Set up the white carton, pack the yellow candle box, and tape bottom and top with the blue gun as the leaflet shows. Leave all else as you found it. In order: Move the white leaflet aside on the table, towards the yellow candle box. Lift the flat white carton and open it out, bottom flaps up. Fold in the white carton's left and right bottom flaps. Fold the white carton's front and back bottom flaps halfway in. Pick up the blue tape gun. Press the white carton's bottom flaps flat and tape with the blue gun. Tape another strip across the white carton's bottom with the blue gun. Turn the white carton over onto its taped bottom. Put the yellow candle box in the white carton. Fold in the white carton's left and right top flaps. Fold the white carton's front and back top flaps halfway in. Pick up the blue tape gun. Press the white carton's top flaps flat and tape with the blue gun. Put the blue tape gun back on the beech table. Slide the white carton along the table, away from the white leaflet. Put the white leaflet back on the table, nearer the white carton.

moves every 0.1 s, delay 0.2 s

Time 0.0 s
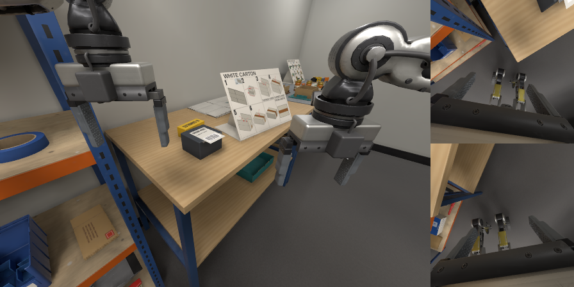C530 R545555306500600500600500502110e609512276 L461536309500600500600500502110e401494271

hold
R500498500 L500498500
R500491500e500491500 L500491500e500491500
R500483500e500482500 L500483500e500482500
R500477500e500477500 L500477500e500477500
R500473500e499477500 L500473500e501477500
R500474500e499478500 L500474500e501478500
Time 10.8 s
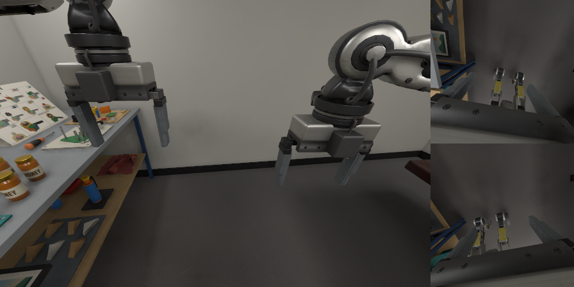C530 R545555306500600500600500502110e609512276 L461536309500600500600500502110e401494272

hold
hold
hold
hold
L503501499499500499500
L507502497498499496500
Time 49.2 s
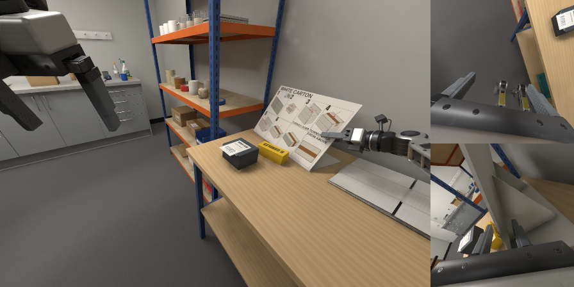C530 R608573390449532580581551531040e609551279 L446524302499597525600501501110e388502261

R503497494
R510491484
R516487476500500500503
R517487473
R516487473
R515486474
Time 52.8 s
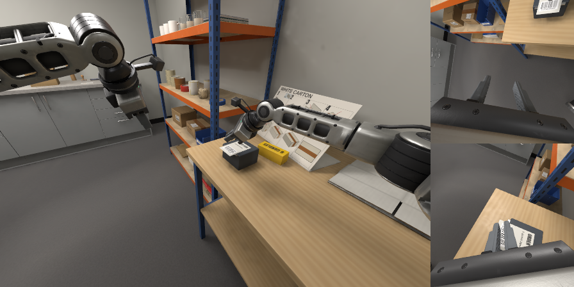C530 R503573385450570551535462586009e576537301 L447542357493582557541554427049e397513280

R442496497514487485497e455489506 L500507516502509509497
R445497496515487486500e456491504 L499506514502508508500
R449497497514488488495e458493500 L499505512502507507500
R455498496512490489500 L500505510502506506500
R462496497511491491500 L500504509502505505500
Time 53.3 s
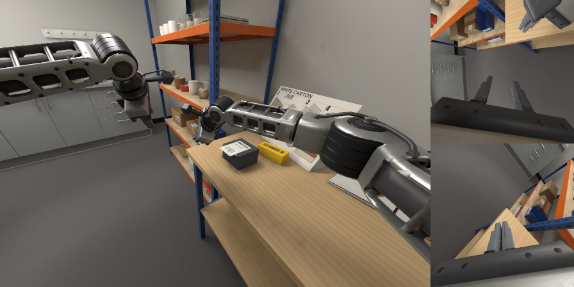C530 R473572383455568558501436576000e552533304 L447546366491578562519562424042e400514283

R478497498507495495500 L500502505501503503500
R493500499 L500501501500501501497
R501500500 L500500500500500500497
hold
hold
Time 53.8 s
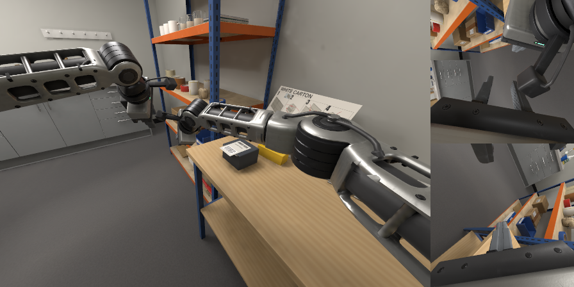C530 R462571382456565562489428569000e543532303 L447547368490577563512564424039e401515284

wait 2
B500500496
B500500488
B500500479
L502500500 B500500470
R501500500 B500500462
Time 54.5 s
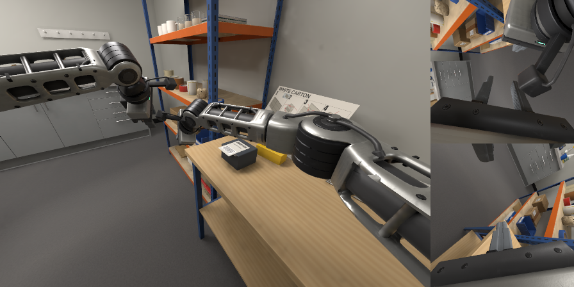C530 R462571382456565561489428569000e544532303 L447547368490577563512564424039e401515285

L501500500500501500500 B500500454
R501500501 L501500500 B500500447
B500500441
R501500500 B500500436
B500500430
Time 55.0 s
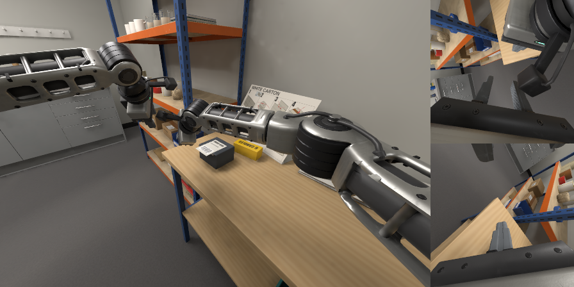C530 R463571382456565562489428569000e543532303 L447547368490577563512564424039e401515284

L501499501 B500500426
B500500422
B500500420
B500500419
B500500418
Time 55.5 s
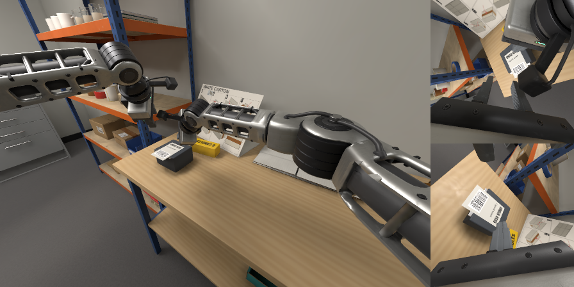C530 R463571382456565561489428569000e544532303 L448547368490577563512564424039e401515284

B500500418
R501500500 B500500420
B500500422
B500500425
B500500429
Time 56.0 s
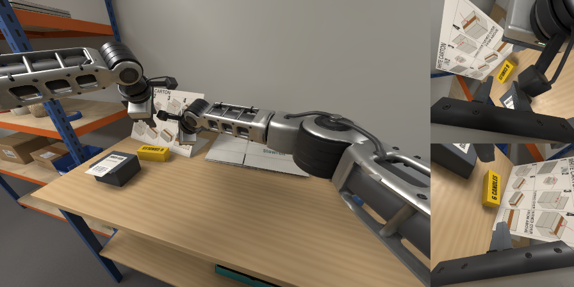C530 R463571382456565561489428569000e544532303 L448547368490577563512564424039e401515284

R499500500 B500500434
L499500499 B500500440
B500500447
R499500500 B500500454
B500500461
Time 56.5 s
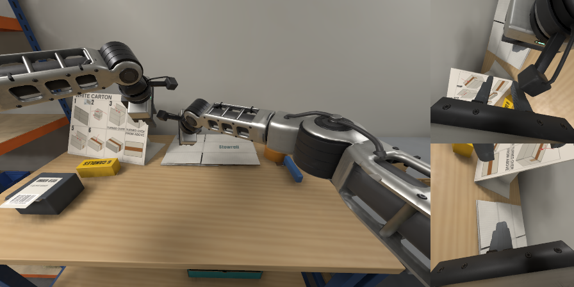C530 R463571382456565561489428569000e545532302 L447547368490577563512564424039e402515286

B500500468
L499500500 B500500477
R499500499 B500500486
R498500499 L498500499 B501500494
B507500499
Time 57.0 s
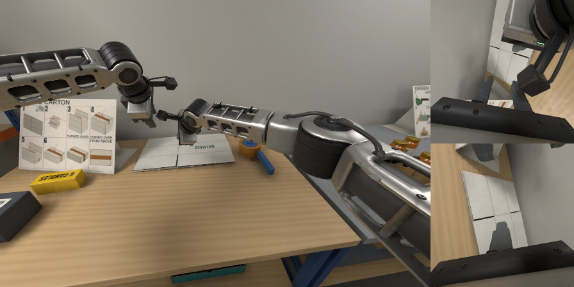C530 R462571382456565561490428569000e543532303 L447547368490577563512564424039e401515284

B516500501
B520500501
B514500500
hold
hold
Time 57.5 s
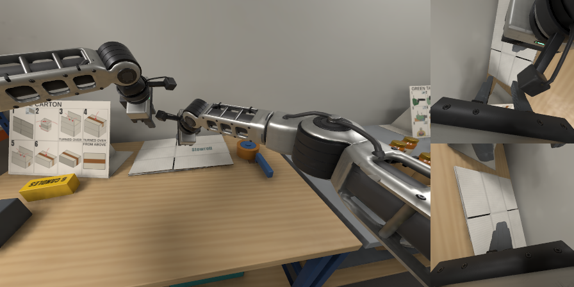C530 R462571382456565561489428569000e543532303 L447547368490577563512564424039e400515283

hold
L500501501
hold
hold
R502489501 L501512501
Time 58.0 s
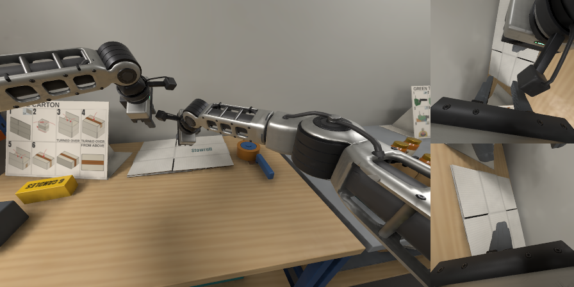C530 R462571382456565561489428569000e543532303 L447547368490577563512564424039e401515284

R503478501500501500500 L503524502
R504472501 L504532502
R505470501 L504535501
R505469501500501500500 L505536501500501500500
R505469501 L505535500
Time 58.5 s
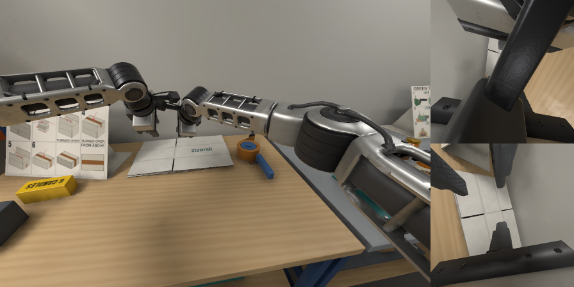C530 R464560382456565562490428569000e544527303 L448560369490577563512564424039e400520285

R504472500 L505533500500501500500e502511504
R504476500 L504528500e502508503
R502485500 L503515500
L501505499
hold
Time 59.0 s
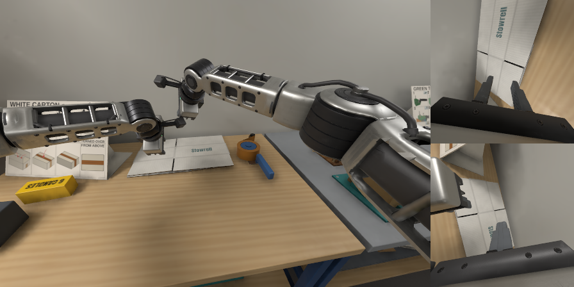C530 R466546383457565562491428569000e544521302 L451575369491577564511564424039e401526287

L500500500
hold
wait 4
R499516501
R499532501e503512503
R499540501e504515503
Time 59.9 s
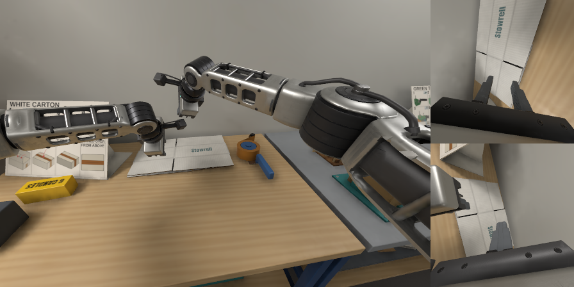C530 R466547383457565562491428569000e544521302 L451575369491577564511564424039e401526287

R500538500
R499538499
R499534499
R499521499
hold
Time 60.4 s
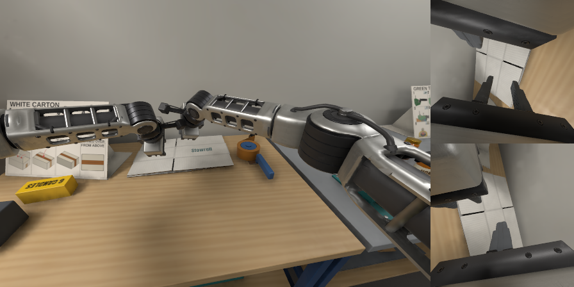C530 R465568383457565562491428569000e545530303 L451575369491577564511564424039e401526287

R501500500
hold
R500500500
hold
R498512500500499500500 L499505500
R495535500 L497515500
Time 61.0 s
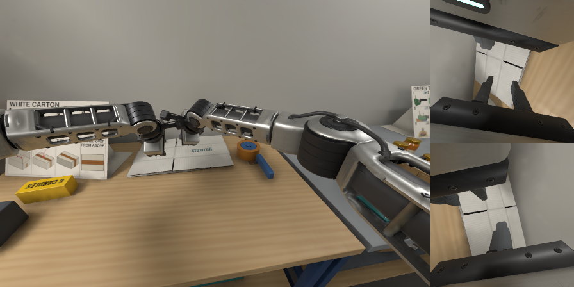C530 R465571382457565562491428569000e546533304 L451575369491577564511564424039e401526287

R492552500500499500500e490525497 L495523500500499500500
R491556499500498500500e485529497 L495525501
R493546499e485525496 L495524500500499500500
R497533499 L495524500
R499521500 L495523500500499500500
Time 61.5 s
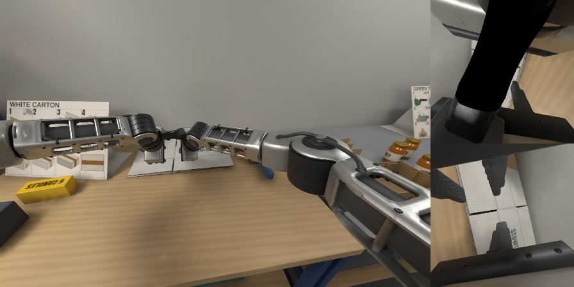C530 R462593382455566561489428569000e540545302 L449584369491577564511564424039e400531287

R500520500 L495524500500499500500
R500515500 L496518500
L498509500
R501507499
hold
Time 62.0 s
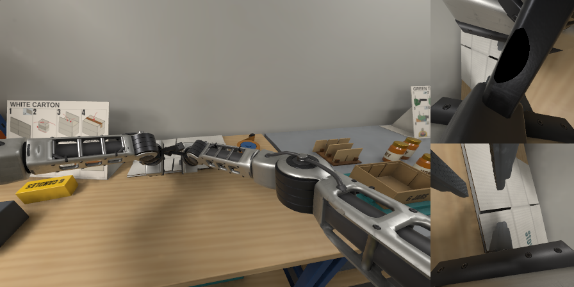C530 R461602383455564562489427568000e538550301 L447595369490577563512564424039e400536288

hold
L499505504
L498511508
L498515509
L498514508
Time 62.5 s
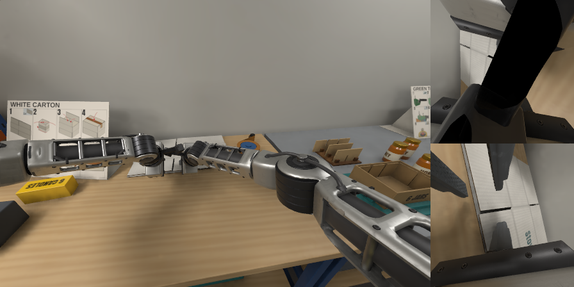C530 R461602383455564562489427568000e538550301 L446597370490577563512564424039e401537288

L498509507
L499504507
L500502506
L499501505
L499501505
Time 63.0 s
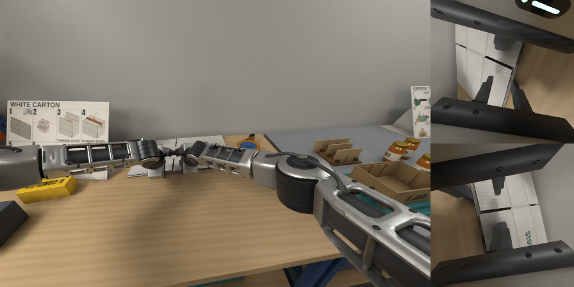C530 R461602383455564562489427568000e538550301 L445602374490577563512564424039e403539289

L499500504
L499497504503500501500
L499493504507499501500e498496499
L500489503510500501500
L500486503511500501500
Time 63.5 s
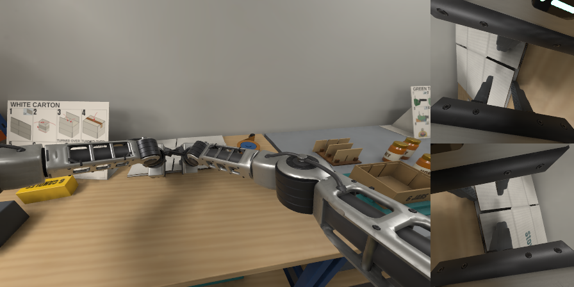C530 R461602383455564562489427568000e538550301 L445601375489575565512566426040e403539290

L500484504513500502500
L499483505514500502500
L500482506515500502500
R500507498 L499483509514500502500
R500507498 L499492514509500501500
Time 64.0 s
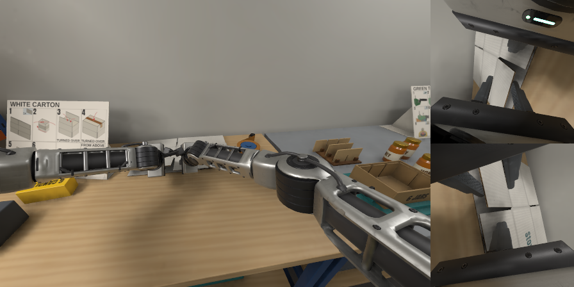C530 R461602383455564562489427568000e538550301 L445594376487559580510581442040e400539287

L497502519
L496508522
L497510520501500500487
L498509511
L500507502500500500477
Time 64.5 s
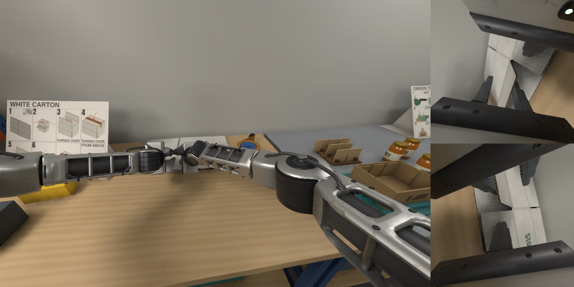C530 R462602383455564562489427567000e538550301 L444593383486550585508586450040e402542289

L500506498
L500505498501500500486
L500506497
L499504498
L499504498
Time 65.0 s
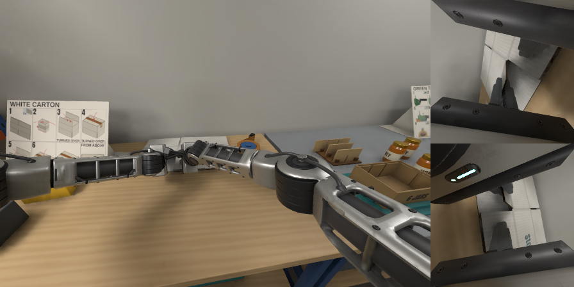C530 R462602383455564563489427567000e538550301 L444597385486550585508586450003e404544290

hold
hold
hold
R503485497
R507463497 L500501499e501496501
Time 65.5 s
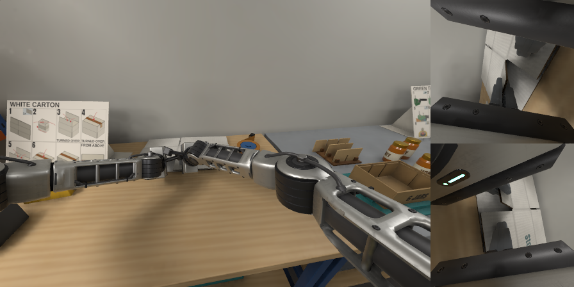C530 R462602383455564562489427567000e537550301 L444598384486548586508587452003e404545289

R511449500 L500493500e500490501
R512450500 L500484500
R512452500 L500479498
R512453499e516472501 L501478496
R513457494500501499500 L502479493
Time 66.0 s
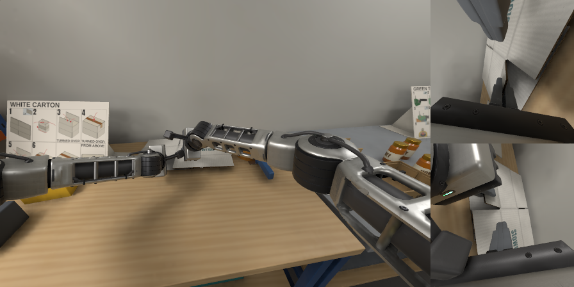C530 R466584382455565561489428569000e546539304 L444595384486549586508587451003e403543289

R514462488501502498510 L501480490500500499500
R514469480502503498507 L501482486500501499500
R515476473503504497500 L502482483500501499500
R516483466503505496506 L503483480
R517487460503506495510 L503483480501501499500
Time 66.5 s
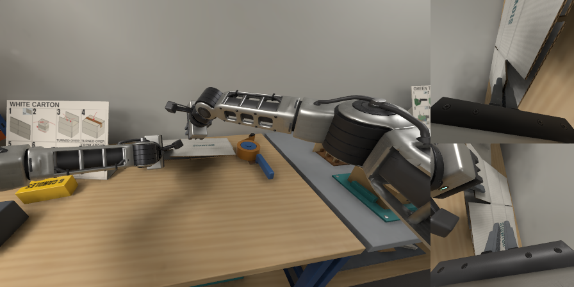C530 R474560376459565564489427567004e560523303 L444583378487550586509587451003e398536285

R517489457503507494500e517477492 L502483480
R517490457504507494504e513477491 L502483479501500499500
R517490457504507494500e510479491 L502483479501500498500e491490491
R517490457503507495505e508480491 L502484479
R516489457503507495500 L502484480501501499500
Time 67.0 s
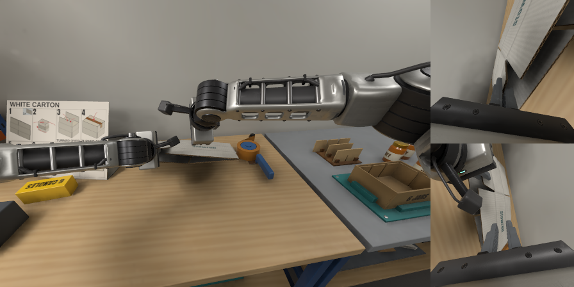C530 R483553354473563573490423563018e569511299 L446574367488550586509587451003e392532280

R517489457503507494504 L503484480501501499500
R517489457504507494500 L503484480
R516489456504507494504 L502483479501501499500
R516489456503507494500 L502483479501501498500
R516490457503506494504e489478489 L502483480
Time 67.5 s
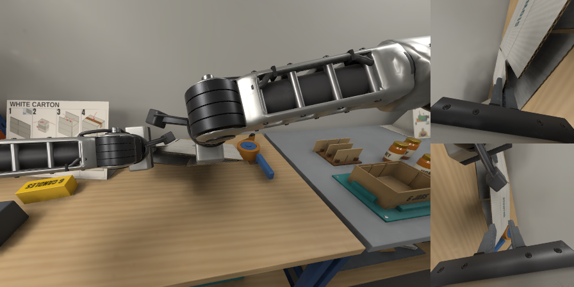C530 R492547333487560579490420559027e570503295 L447566357490549586510587452003e389529277

R512493461505506495500e484479490 L503483480501500499500
R506497467506505496500e477478488 L502483479501501499500
R498504475508503497500e469477486 L502484479
R492510481510502498500e460478485 L502483480501500498500
R486515488511500499500e452482484 L503484480501500498500
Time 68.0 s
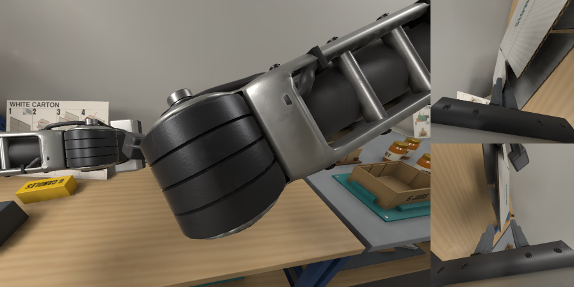C530 R499543312501552585489415552035e563492289 L448557345492549587511587452003e385526271

R483517494511499500500e451491486 L502485481501501499500
R488512498507499500500 L501490488
hold
R500501500500500500500
hold
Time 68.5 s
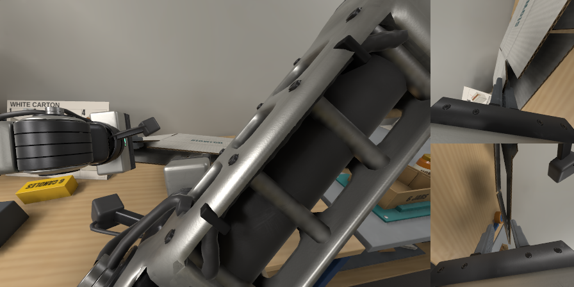C530 R494550306502536593488407536035e542485282 L450550335494548587512587453003e384523268

hold
R495507511501500500500 L500500500501500499500
R490515523
R488519527501500500500 L500500500
R489517526
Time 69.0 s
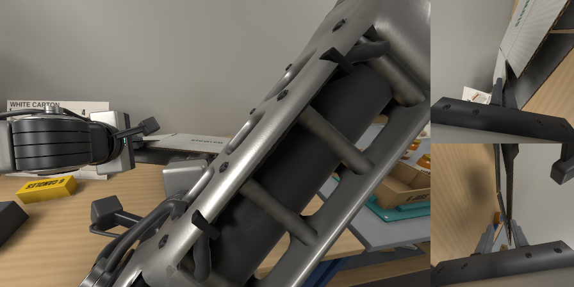C530 R493551308502535594488407535035e540486283 L450549335494548588512587453003e383523268

R493513524 L501499500501500500500
R498510523
R501508522 L500500500
R501507522
R501508522e502505503
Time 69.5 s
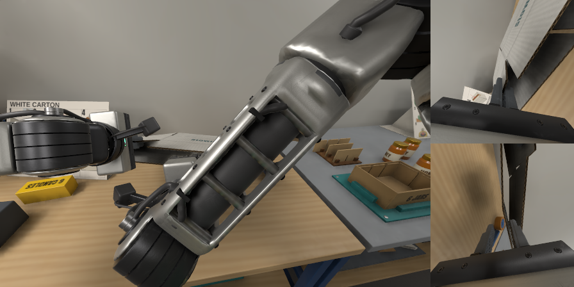C530 R488560323502534594488407534035e538493288 L450549335494548588512588453003e383523268

R502507520500500500489
R501502512
R500499505500500500489
R499497501
R499497501500500501487
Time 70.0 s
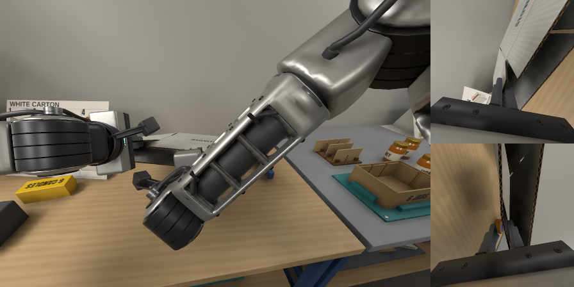C530 R488562332502534594488407534024e539494289 L450549335494548588512588453003e383523268

R500496501
R500496501
hold
hold
hold
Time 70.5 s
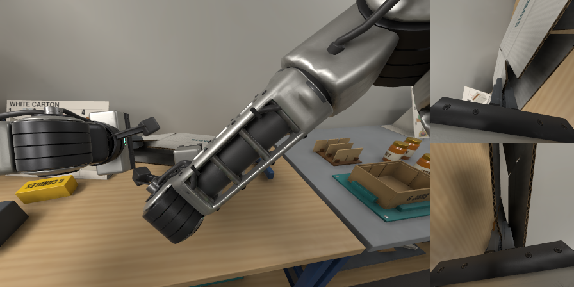C530 R488561332502534594489407534003e540494289 L450549335494548588512588453003e383523268

B497500500
B489500500
B483500500
B486500500
hold
R500501502500500500500
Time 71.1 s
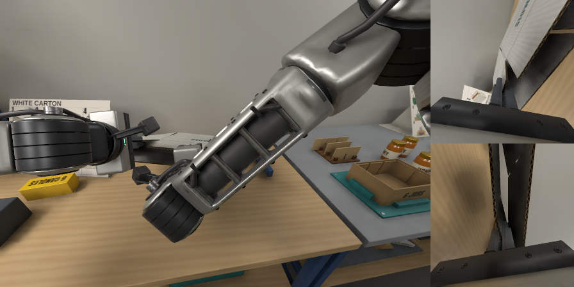C530 R488560333502534594489407534003e540494289 L450549335494547588512588454003e383523268

hold
hold
hold
hold
R501500498497498496500 L500497500498498496500
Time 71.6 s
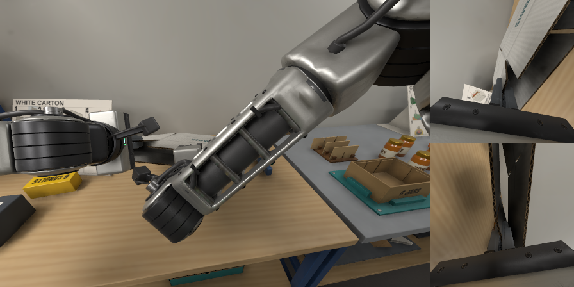C530 R488560332502534594489407534003e540494289 L450549335494547588512588453003e383523268

R501499495494496493500 L499494500496497493500
R501499494493496492500 L499492500495496492500
R501499494493496491500 L499493500495496492500
R502499495493495491500 L499494500495496492500
R502499494493495491500 L499494500495495492500
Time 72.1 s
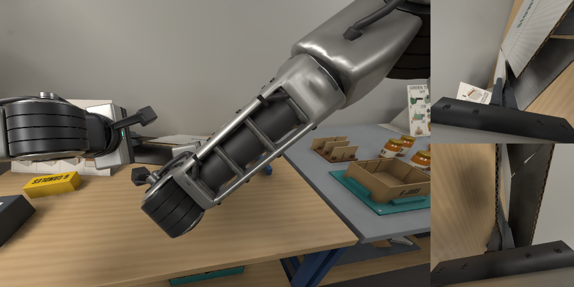C530 R489560331502541591478411541003e543491288 L449547335495554584522583448003e383521267

R502499494493495492500 L499494501495495492500
R502499495493494492500 L498494501495495493500
R502499495493494492500 L498494501496495493500
R503498494493494492500 L498494502496495493500
R503498494492494492500 L498495502496495493500
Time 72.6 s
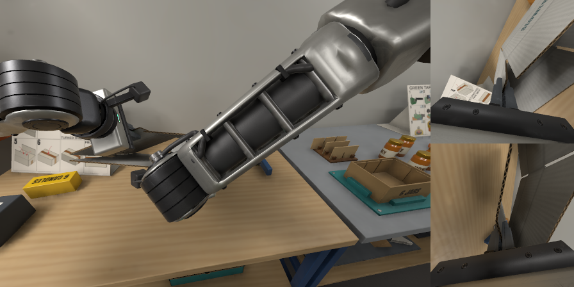C530 R490560328501551586462421548003e547488286 L449545335496563578537573443003e384520268

R503499495492493492500 L498495502496495493500
R503499495492493492500 L497495502496495493500
R503498494492493492500 L497495502496495493500
R503498494492493493500 L497496502496495494500
R503498495492492493500 L498496503496495494500
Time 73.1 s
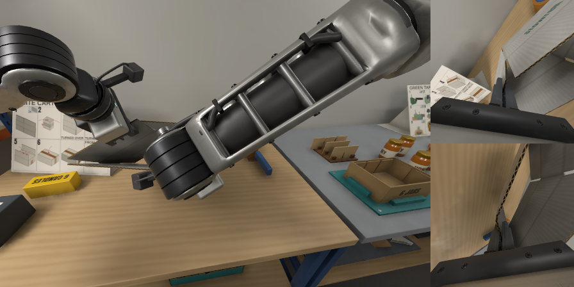C530 R491558325501563578444436552003e553486285 L447542336497572569554559441003e385519269

R504495495492492493500 L497495503496495494500
R503492495492492493500 L497494503496494494500
R504491495492492493500e512495495 L497493503496494495500
R504491495492492494500 L497492503496494495500
R504491495493491494500 L496491503497494495500
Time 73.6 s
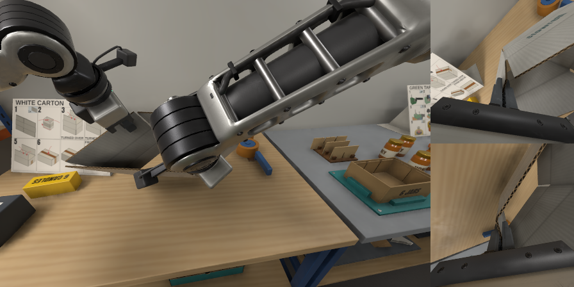C530 R493556323501571570431450552003e557485284 L446540337499579562567547442003e386517270

R504491495493491494500 L496491503497494495500
R504492496492491493500 L497492503496494496500
R504492496492491493500 L497493503496493496500
R503493495492492494500 L496494503496493496500e504493501
R502494493492493494500 L496494503496493496500
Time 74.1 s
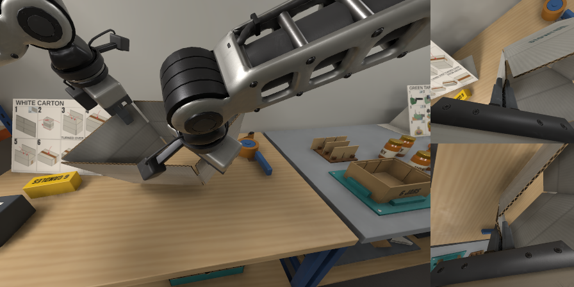C530 R495551320500579561419464546003e563484282 L445536338500585553578533447003e389515272

R502494493492493495500 L495494506494493495500
R502494494492494495500 L494495509492492493500
R502494495492494495500 L494497510490490493500
R501495494493494495500 L493499510489489494500
R502495494494495496500 L494501510488488495500
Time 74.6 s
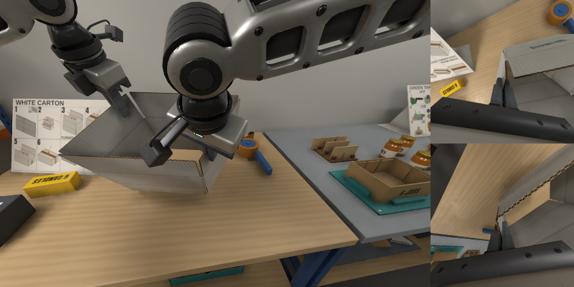C530 R496548317501587550411478540003e566485283 L442532341503591541588517456003e392512275

R503495495495495496500 L494504510487487496500
R503494494492493495500 L495506509486487498500
R504494492490491495500 L496508509486486499500
R505496491488490496500e503505504 L496510509487486500500
R506497492488489496500e504506505 L497511508487486500500
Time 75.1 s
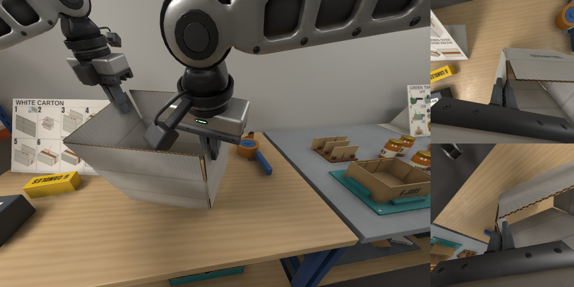C530 R497545314503594535405492530003e567487284 L439533346505598521596501472003e399511281

R506499493488489498500e505509506 L497512508487486502500
R506500493488489499500e506510507 L497513508488486503500e528497514
R507502494488488500500e507512507 L498513507490487503500e525495512
R506502494488488501500e508512507 L497509506492487503500e523497510
R505502493492488501500e506508505 L497505507496487502500
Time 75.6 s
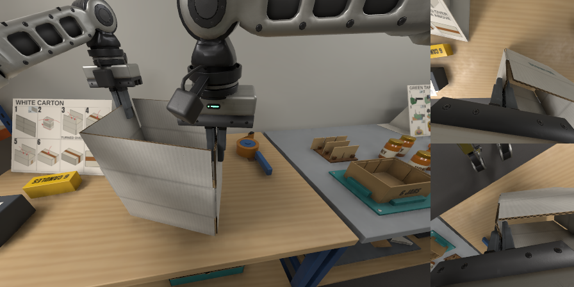C530 R500544310502599512400502508003e569491288 L438540351503600498600497496003e412511289

R504501493496489500500e505504502 L496501507500487501500
R503500493499489499500e503503501 L496499506502488501500
R503500493499489499500e502503501 L496499506502488501500
R503500494499489499500e502502501 L497500507502488501500
R503500494498489499500e502502501 L497500506502488501500
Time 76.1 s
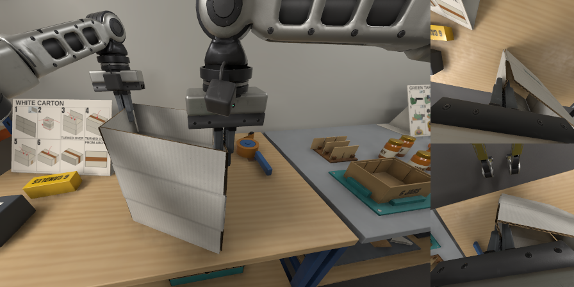C530 R503545307500600502401500485003e573495290 L436542354503599489598499518003e420510293

R502500494498488499500e501502501 L497500505501488501500
R502500495499489499500e501503501 L497499505501489501500
R501500497499493499500e500502501 L498499504501493501500
R501500497
hold
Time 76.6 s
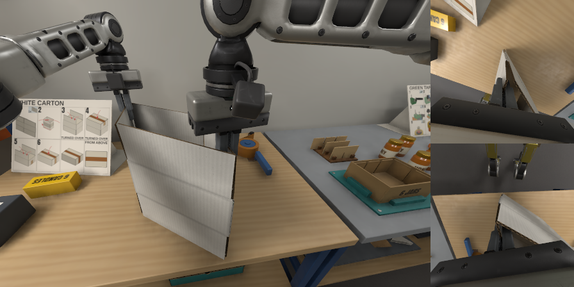C530 R504545304500600502407500464003e575497290 L435543356505599490593499537003e422511294

hold
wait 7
R501500499500499499500 L498500501501499501500
R502500504499504499500 L497500496501504501500
R503500510499509499500 L497500489501509501500
R502500514500512499500 L498499485501511501500
